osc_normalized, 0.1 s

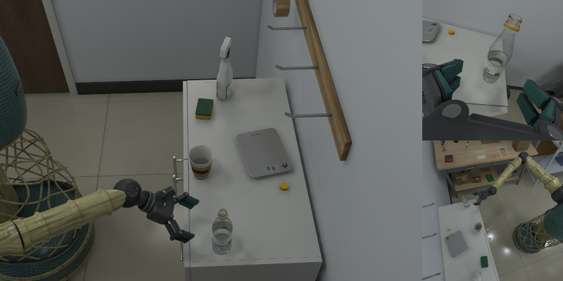R 817 -512 984, 82 -11 -56, -14 -99 0, 112. Camera 841 -1312 2291, 3 66 -75, 100 -4 0

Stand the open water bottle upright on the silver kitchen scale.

[0.084, -0.023, -0.020, 0.000, 0.000, 0.000, -0.70]
